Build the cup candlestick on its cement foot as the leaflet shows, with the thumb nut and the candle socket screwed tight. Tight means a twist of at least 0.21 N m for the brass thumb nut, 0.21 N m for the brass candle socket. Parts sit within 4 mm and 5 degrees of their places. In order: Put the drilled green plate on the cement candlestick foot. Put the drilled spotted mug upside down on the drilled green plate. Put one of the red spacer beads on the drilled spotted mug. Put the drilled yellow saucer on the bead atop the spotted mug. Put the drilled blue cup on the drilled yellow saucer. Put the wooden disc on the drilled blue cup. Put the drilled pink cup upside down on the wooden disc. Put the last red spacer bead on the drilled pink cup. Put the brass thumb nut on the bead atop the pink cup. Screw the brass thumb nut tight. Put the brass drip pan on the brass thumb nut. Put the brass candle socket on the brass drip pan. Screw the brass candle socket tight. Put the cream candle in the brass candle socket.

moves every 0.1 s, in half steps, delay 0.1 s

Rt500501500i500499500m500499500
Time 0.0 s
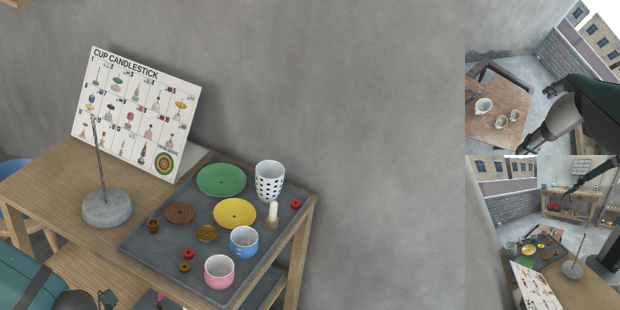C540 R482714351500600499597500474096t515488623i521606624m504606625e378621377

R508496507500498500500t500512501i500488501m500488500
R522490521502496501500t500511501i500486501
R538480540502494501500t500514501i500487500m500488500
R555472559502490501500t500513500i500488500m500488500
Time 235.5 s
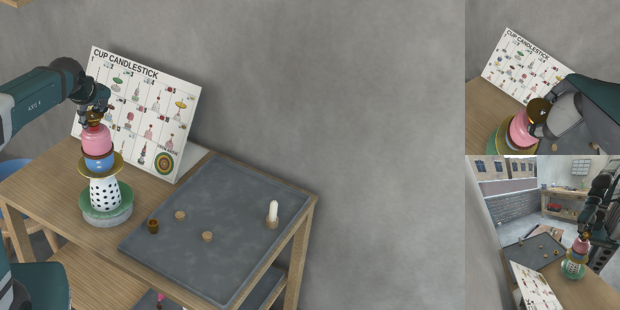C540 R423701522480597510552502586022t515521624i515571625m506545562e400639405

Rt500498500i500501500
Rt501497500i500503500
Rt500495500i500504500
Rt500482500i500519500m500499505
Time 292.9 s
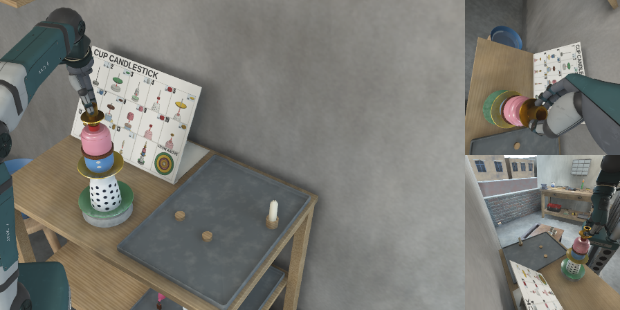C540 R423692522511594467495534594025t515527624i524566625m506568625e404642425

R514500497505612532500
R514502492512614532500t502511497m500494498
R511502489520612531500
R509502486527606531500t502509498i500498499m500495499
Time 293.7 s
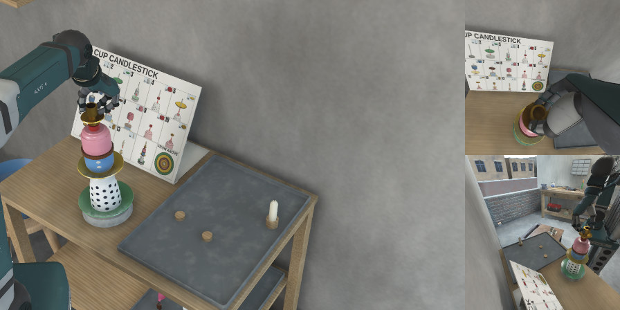C540 R423692521454587517581534548028t514525624i524567625m506569625e402639410

R496500511472430477500
R493500512470404472500m500501500
R490500509475390469500t501499500i500501500
R486500508484388468500i500501500
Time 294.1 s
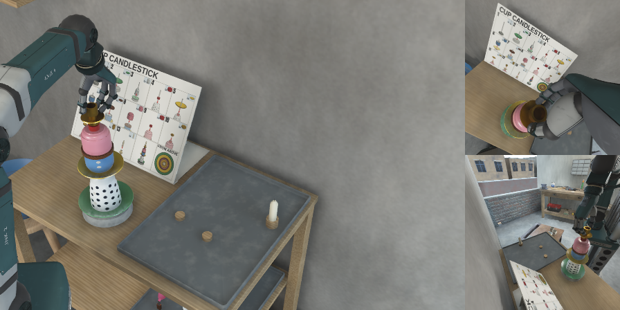C540 R423692521476594474543534583036t514521624i524572625m506573625e405642423

R486500503491386467500
R485500499497386467500t500506500i500495500m500496501
R485500494505388463500t500505500
R486500493510394461500t500505500m500496500
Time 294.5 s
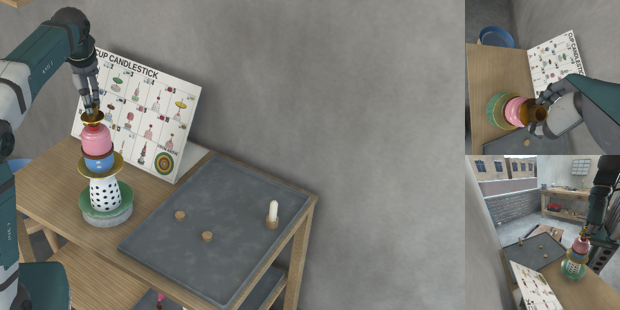C540 R423692521520593470484534593031t515524624i524570625m506571625e404642425

R489500489513416466500t501500500i499499500m500499500
R493502491514440473500t500504499i499497499m500498499
R495502496510468485500t500509498i499495499m500496499
R499500497t500511497i499494498m500495498
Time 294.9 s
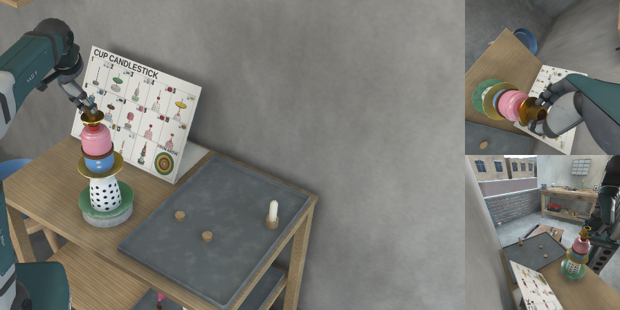C540 R422692521550586499444534575027t516526624i524569625m506568625e402640416

hold
Rt500511498i499493499m500496499
R500498500497504501500t499507498i500495499m500498499
R503498503492520510500
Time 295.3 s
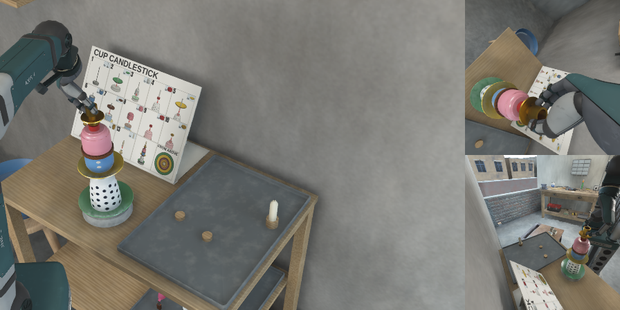C540 R422692521551586500443534575026t516527624i523568625m506567625e401640414

R506498507488542521500i500495499
R510498508486572531500
R512498509488596538500
R515498506492610538500t500509498m500496499
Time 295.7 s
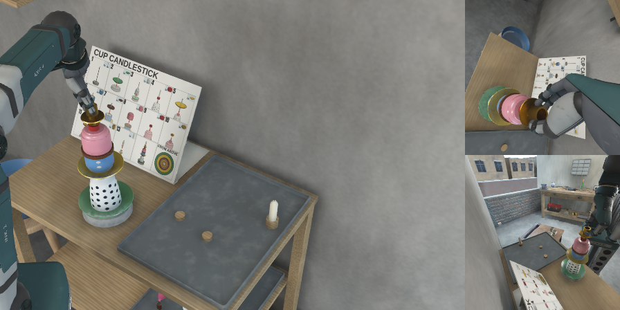C540 R422692521524593472478533592026t514526624i524567625m506568624e404642424

R516498502499612536500t501510498
R514500497505612532500
R514500492512612532500t501509499i499498500m500496500
R512500490520612531500
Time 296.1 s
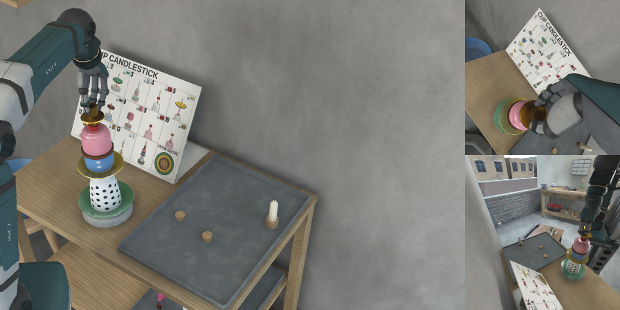C540 R423692522481594472537534586026t514526624i524566625m506568624e405642425

R509502486527606531500t502507499m500496500
R506502485528586528500t501502499i500499499m500499499
R504502489523556519500t500498499i500501499m500501499
R501502496505512504500t500496500i500503500m500503500
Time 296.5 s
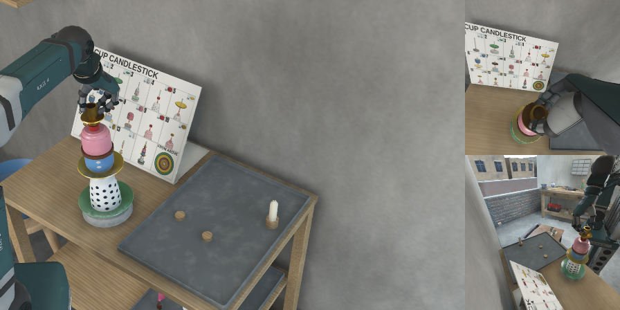C540 R423692521454588513579534551026t514527624i524567625m507569625e403640413

R500500504485468490500t500496500i500504500m500504500
R498500512472428477500
R493500512470402472500t500498500i500502500m500501500
R488500508475392469500t501498500i500502500
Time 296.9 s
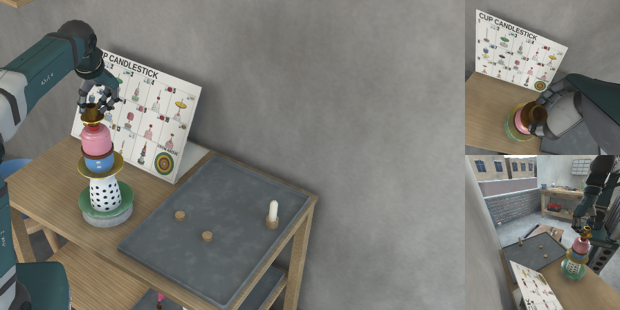C540 R424692521463592490564533569034t514523624i524571625m507573625e404640416

R486500508484388468500
R486500503493386467500
R485500499497388467500t501505500i500496500m500496500
R485500494503390463500t501505500
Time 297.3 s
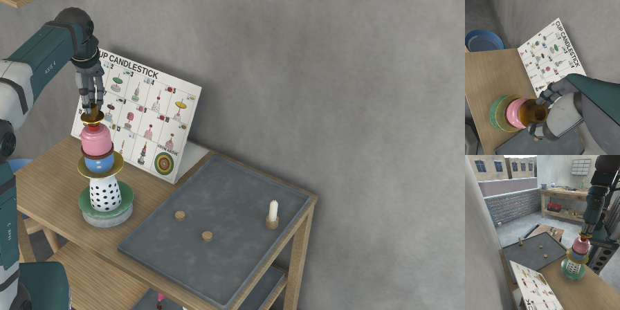C540 R423692521507594467501533594036t515521624i524572625m507573625e405642425

R486500493510394461500m500496500
R488500491513414464500t500503500i500501500m500496500
R492500493512442474500t500499500i499500500m500501500
R498500499502490494500t500503500i499498500m500499500
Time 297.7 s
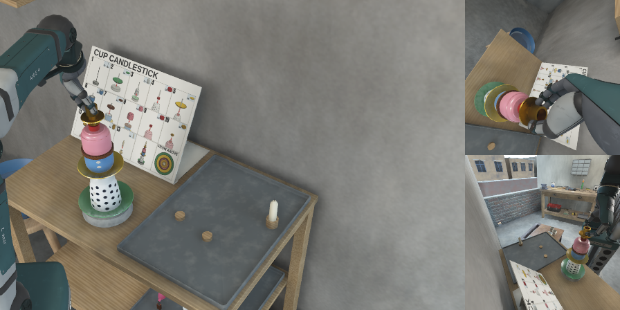C540 R422692521547588493448534578028t516526624i524570625m507568625e402641418

R502500505492534516500t500507498i499495499m500498499
R507500509486572531500t500509498i500495499m500496499
R512498509486596537500t500504499i500498500m500498500
R513498505492608538500t501507499i500497500m500497500
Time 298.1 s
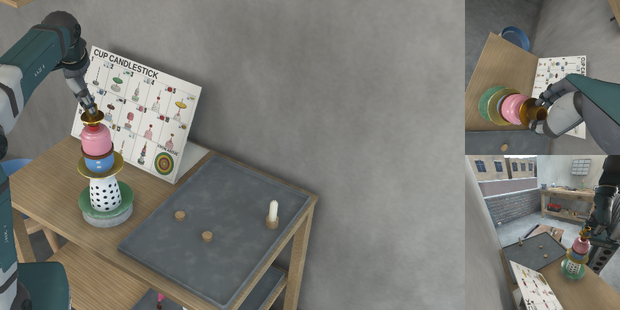C540 R422692521530592476470534589026t515526624i523568625m507568625e403641421

R515500501499612536500t502508498m500496499
R514500497507614533500t502509498i500497499
R513500494512614532500t502510498i500497499
R511500489520612531500t502511498i499496499m499495499
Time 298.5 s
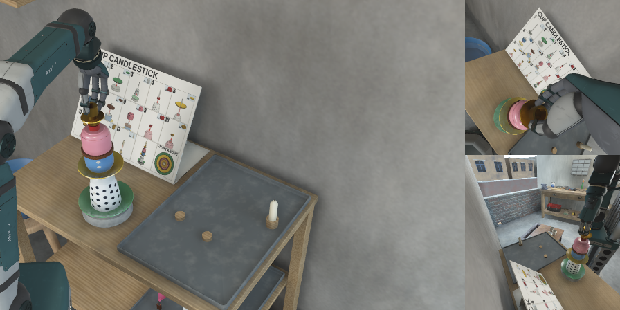C540 R423692522481594472537534586026t515526624i524567625m507568625e405642425

R509502486527606531500t501508498i499497499m500496499
R505502487529584526500t501503499i500499500m500499500
R503502491525560520500t500499500i500501500m501501500
R502502494515532510500t500497500i500504500m500503500
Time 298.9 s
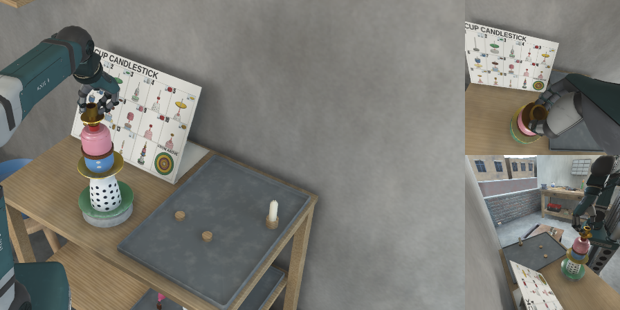C540 R423692521454588512579534551027t515526624i524567625m507568625e403640413

Rt500497500m500503500
R500500500500502500500i500503500
Rt500498500i500502500
R499500497500500500500t501498500m500501500
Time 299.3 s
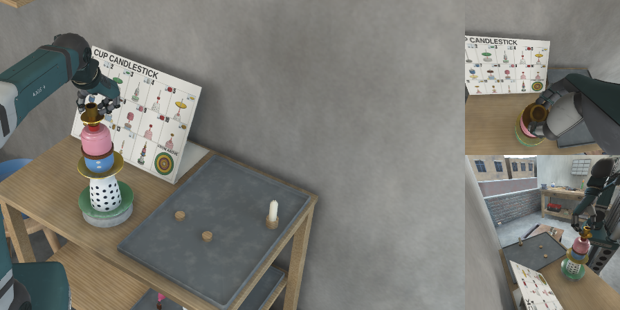C540 R424692521453586521583534545034t514523624i524571625m507572625e402639409

Ri500501500
R500500500
hold
R500500500500492496500
R500500500501484492500
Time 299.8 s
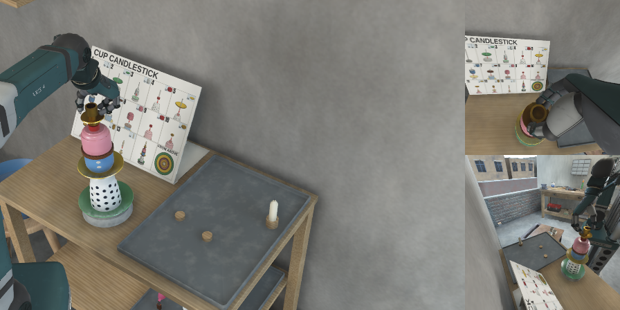C540 R423692521453586521583534545036t515521624i524572625m507572625e401639408

R499498502502482490500
R499498502500480489500
R497498501500480489500
R497500501500480489500
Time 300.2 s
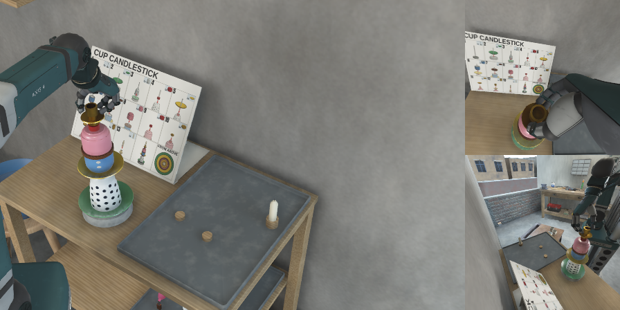C540 R424692521457589515578529555036t515521624i524572625m507572625e401639409

R498500499500480489500
R497498501500480487500
R497498501502480488500
R497498501502480488500
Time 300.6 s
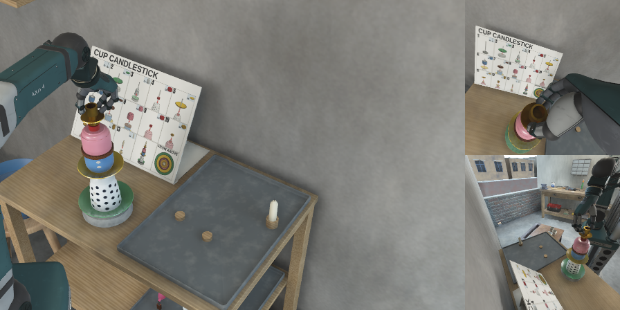C540 R423692521462592509571522567036t515521624i524572625m507572625e401639408

R498500499500480489500
R497500501500480489500
R497498501500480489500
R497498501500482489500
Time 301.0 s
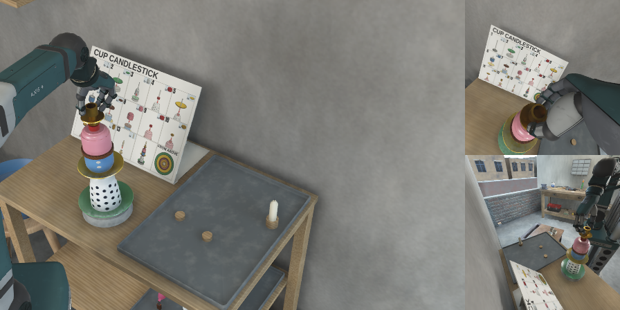C540 R423692521471595504561515578036t515521624i524572625m507572625e401639408

R497500501500482487500
R497500501500480487500
R496498499500480487500
R496498499500480487500
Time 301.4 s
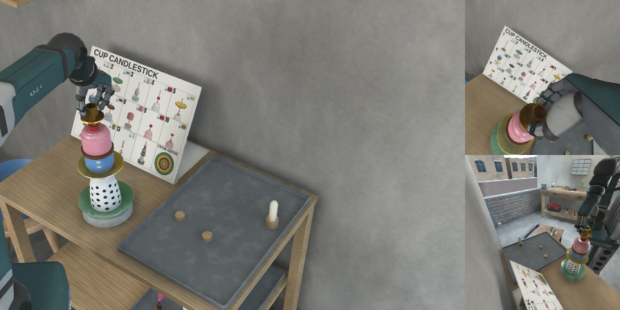C540 R423692521478597501552511585036t515521624i524572625m507572625e401639408

R498500499500482487500
R497500501500482487500
R496498500500482487500
R496498499500482487500
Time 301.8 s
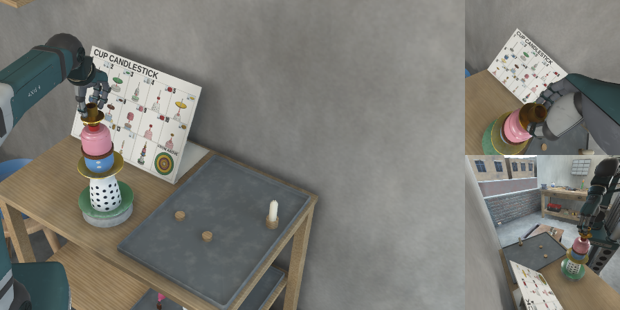C540 R423692521487599499540506591036t515521624i524572625m507572625e401639407

R498500499500482487500
R497500501500482487500
R496500500500480487500
R496500499500480487500
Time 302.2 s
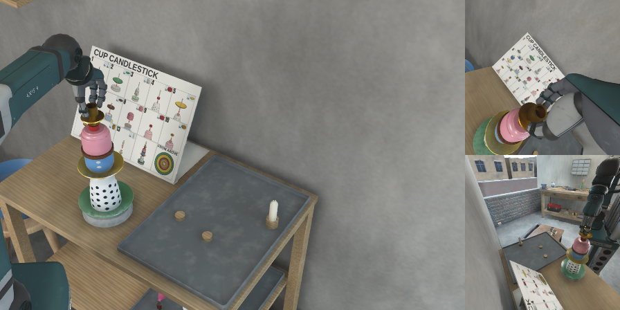C540 R423692521497600498526502597036t515521624i524572625m507572625e401639406

R496500499500482487500
R498500499500482487500
R498500499500482487500
R496500499500480487500
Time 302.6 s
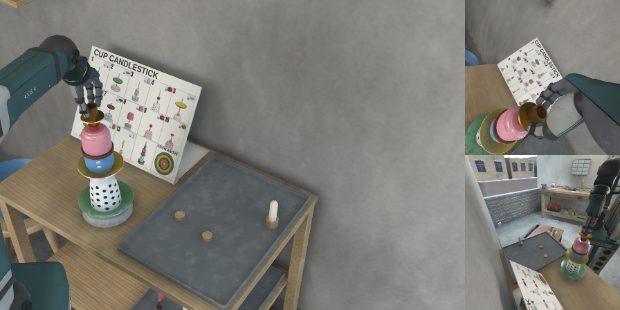C540 R423692521506600499514500599036t515521624i524572625m507572625e400639406

R496500499500480487500
R498500499500482487500
R498500499500482487500
R496500499500482487500
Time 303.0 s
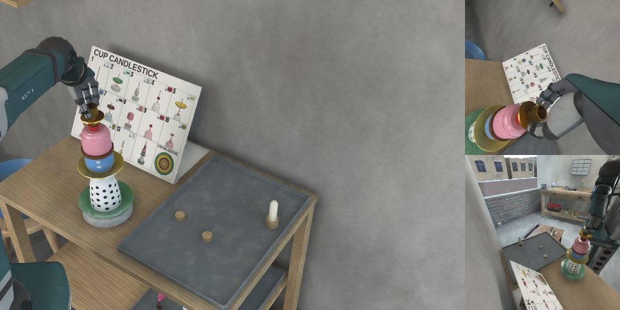C540 R423692521516599501500499600036t515521624i524572625m507572625e400639405

R496500499501482485500
R496500499501482485500
R496500499500484487500
R498500499500486489500t500506500i500495500m500495500
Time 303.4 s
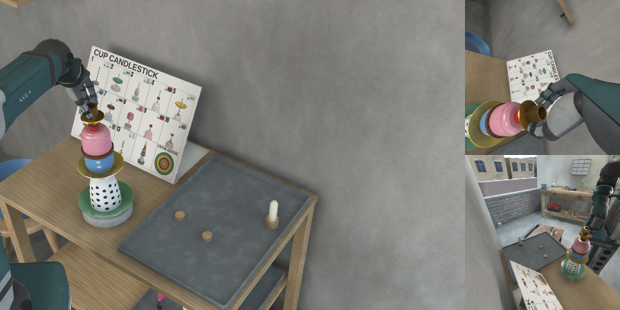C540 R422692521526597504486499599036t515521624i524572625m507572625e400639403

Rt500503500i500499500m500499500
R500500500499496497500t501513498i499495499m499495499
Rt500504500i500496500m500496500
R500500500500500500500i500497501
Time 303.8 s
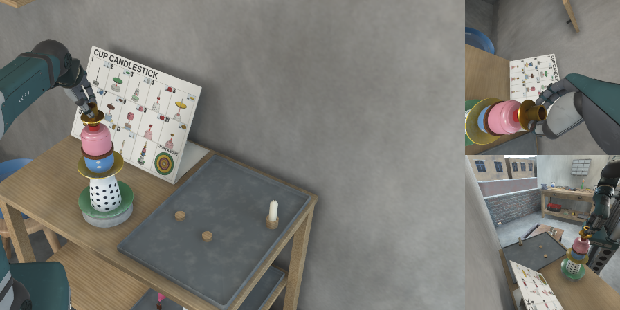C540 R422692521530595506479500598028t515526624i524569625m506570625e400639403

Rt500504499i500499500m500498500
Rt501518495i499494498m499493497
Rt503529489i498488496m499488495
Rt503529488i498487496m499486494
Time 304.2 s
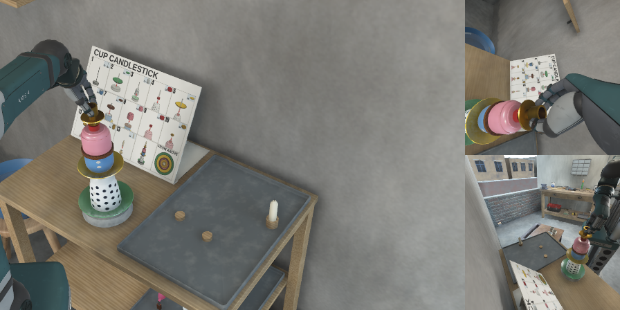C540 R422692521530595506479500598022t515530624i524567625m506567625e400639403

R500504500t504530487i498485495m500484494
R500508500500504504500t503529488
R502510501498514510500
R503512503497524518500
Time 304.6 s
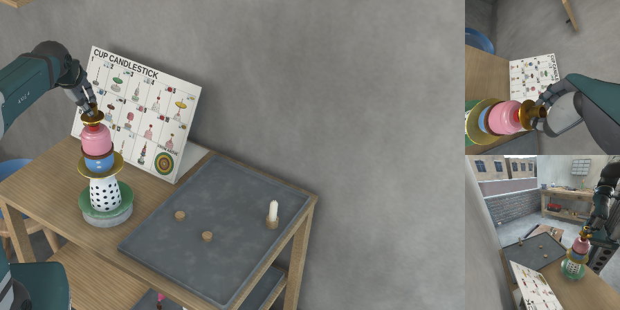C540 R422692520527596505484499599021t515531623i523566625m506567625e400639403

R505512504497534526500
R506512502498544533500
R507512503501550537500
R506512500504550536500
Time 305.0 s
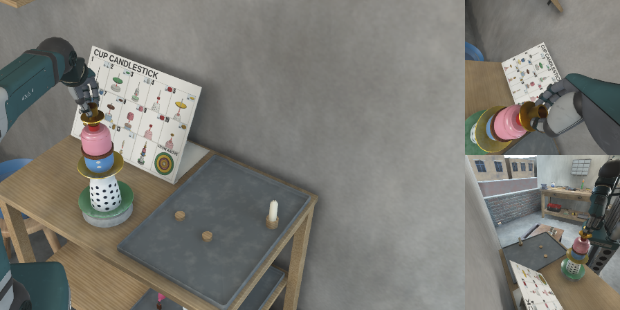C540 R422692521510600500508499600020t514531623i523566624m506567624e400639405

R507512498506550534500t505529488
R507512498511550534500
R505512498513548533500
R504512495516544532500
